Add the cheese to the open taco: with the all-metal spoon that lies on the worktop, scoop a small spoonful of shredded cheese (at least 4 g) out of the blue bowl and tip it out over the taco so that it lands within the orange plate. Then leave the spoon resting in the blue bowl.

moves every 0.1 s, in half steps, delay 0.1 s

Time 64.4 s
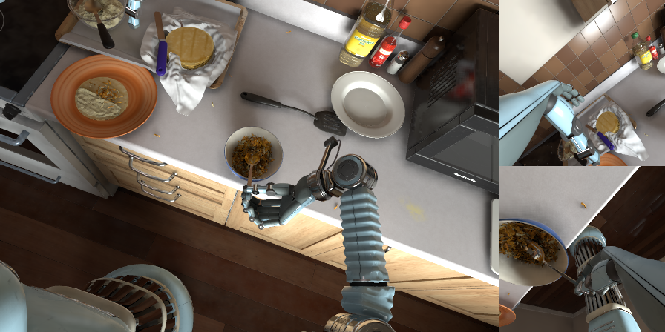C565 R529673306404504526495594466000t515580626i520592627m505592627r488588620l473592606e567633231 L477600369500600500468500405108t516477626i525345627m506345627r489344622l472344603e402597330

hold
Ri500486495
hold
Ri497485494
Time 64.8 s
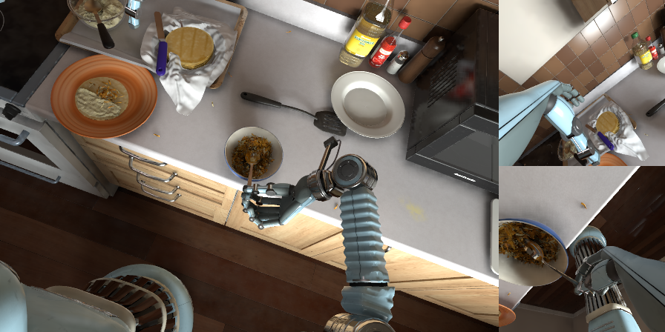C565 R529673306404505526495594466000t516580626i526592627m506592627r488588620l473592606e567633231 L477600369500600500468500405108t516477626i525345627m506345627r489344622l472344603e402597330

Ri494484493
hold
Rt502518492i500487495
Rt501508497i499494498m500498499r500499500
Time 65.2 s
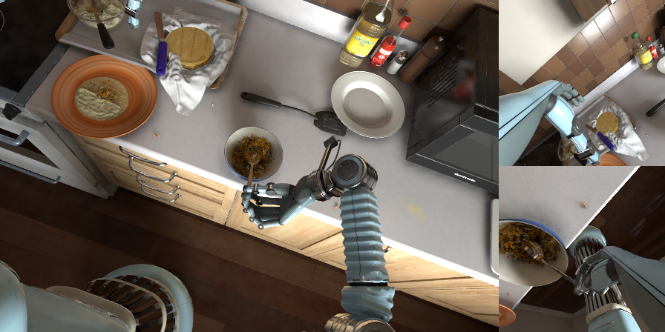C565 R529673306404505526495594466000t516580626i524592627m506592627r488588620l473592606e567633231 L477600369500600500468500405108t516477626i525345627m506345627r489344622l472344603e402597330

Rt499500500i498500500m500501500r500501500
Rt500499500i498502500m500503500r500503500l500503500
Rt500496500i498504500m500504500r500505500l500505500
Rt500493501i499515500m500511500r500522501l498518501
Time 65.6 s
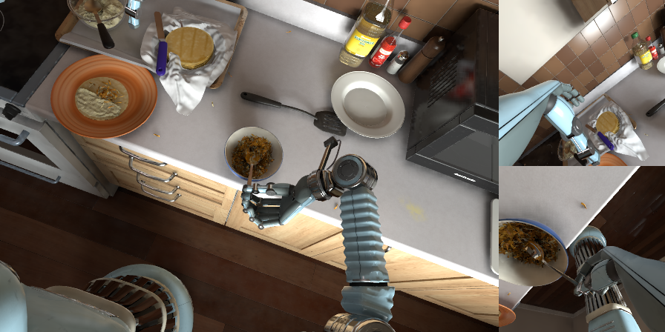C565 R529673306404505526495594466000t516578627i522595628m506594627r488590620l473594606e567633231 L477600369500600500468500405108t516477626i525345627m506345627r489344622l472344603e402597330

Rt500484500i501520500m500517500r500520502l500515501
Rt501491500i502516499m500515500r500517501l500513501
Rt500491500i503506500l501509499
Rt500498501i502500500m501503500r500503500
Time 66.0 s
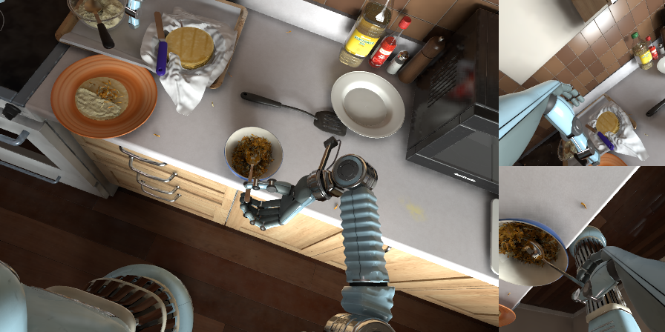C565 R529673306404505526495594466030t516566627i523614627m506611627r488612622l472611608e567633231 L477600369500600500468500405108t516477626i525345627m506345627r489344622l472344603e402597330

Rt499496501l500504499
Rt500503499
Rt501503497
hold
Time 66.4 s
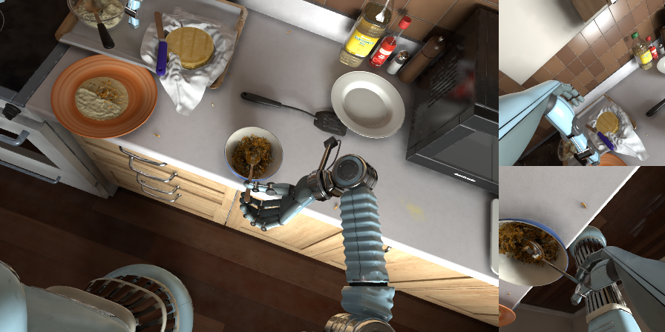C565 R529673306404505526495594466033t516563628i525613628m507613627r488613622l472616606e567633231 L477600369500600500468500405108t516477626i525345627m506345627r489344622l472344603e402597330

hold
hold
hold
R508500497
R521500494
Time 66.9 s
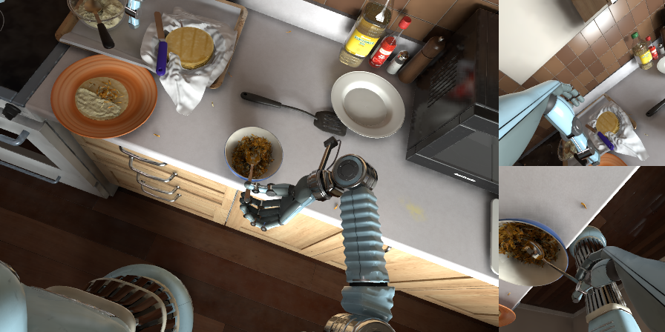C565 R529673306404505526495594466031t517565627i525613628m507613627r488613622l472616606e567633231 L477600369500600500468500405108t516477626i525345627m506345627r489344622l472344603e402597330

R533498492
R538496487
R544488482
R546478474
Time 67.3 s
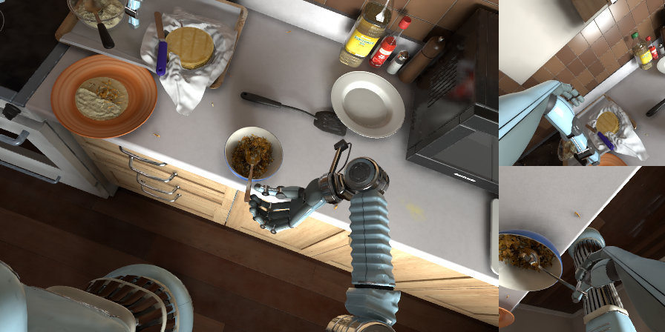C565 R535672304404504526495594466031t517565627i525613628m507613627r488613622l472616606e567632230 L477600369500600500468500405108t516477626i525345627m506345627r489344622l472344603e402597330

R543464468
R536454463
R525456469
R515468479
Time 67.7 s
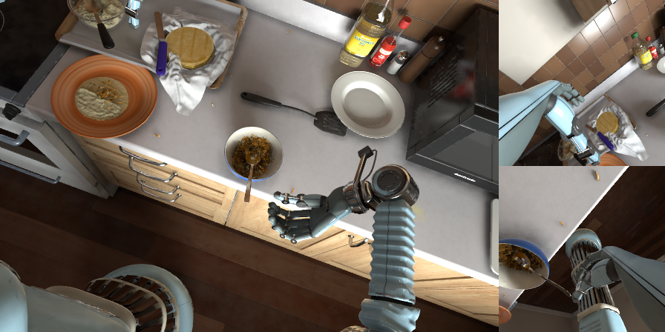C565 R544666298404504527495594466031t517565627i525613628m507613627r488613622l472616606e568626226 L477600369500600500468500405108t516477626i525345627m506345627r489344622l472344603e402597330

R506482489
hold
hold
hold
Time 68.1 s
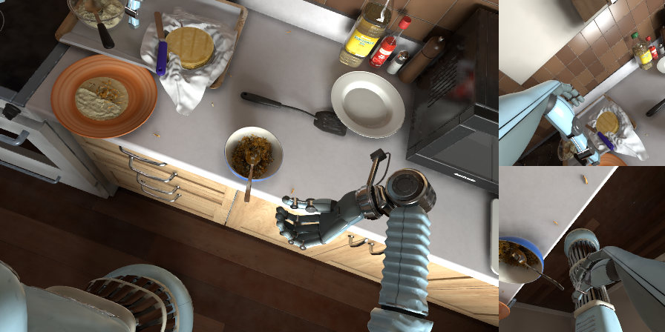C565 R547661294404505527495594466031t517565627i525613628m507613627r488613622l472616606e568624224 L477600369500600500468500405108t516477626i525345627m506345627r489344622l472344603e402597330

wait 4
R500498502
hold
R500500500
hold
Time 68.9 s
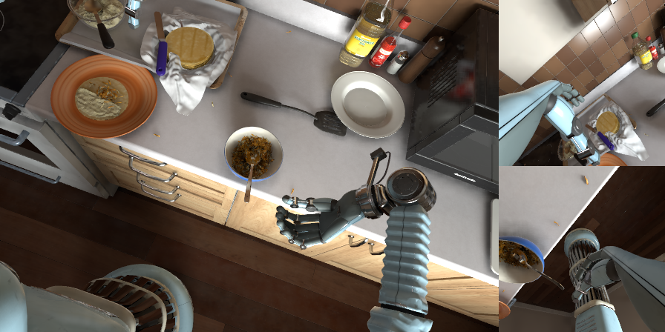C565 R547660295404504526495594466031t517565627i525613628m507613627r488613622l472616606e568624224 L477600369500600500468500405108t516477626i525345627m506345627r489344622l472344603e402597330

hold
hold
hold
hold
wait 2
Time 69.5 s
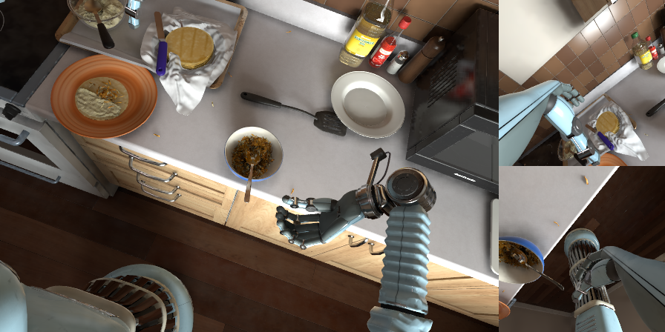C565 R547661295404504526495594466031t517565627i525613628m507613627r488613622l472616606e568624224 L477600369500600500468500405108t516477626i525345627m506345627r489344622l472344603e402597330

hold
hold
hold
hold
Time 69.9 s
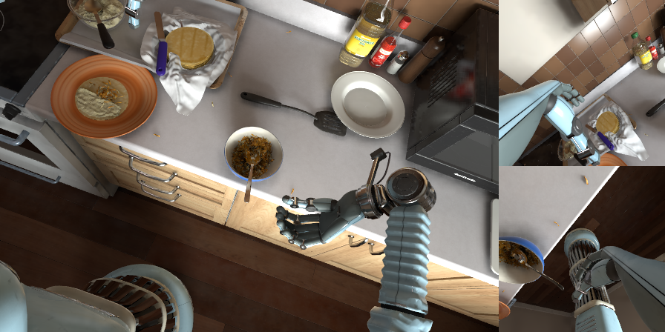C565 R547661295404504526495594466031t517565627i525613628m507613627r488613622l472616606e568624224 L477600369500600500468500405108t516477626i525345627m506345627r489344622l472344603e402597330

hold
hold
hold
hold
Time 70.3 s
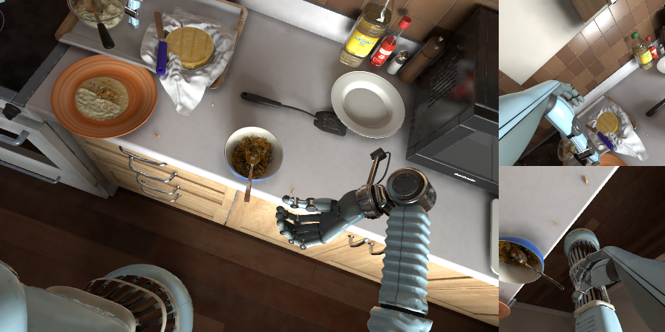C565 R547661295404504526495594466031t517565627i525613628m507613627r488613622l472616606e568624224 L477600369500600500468500405108t516477626i525345627m506345627r489344622l472344603e402597330

done
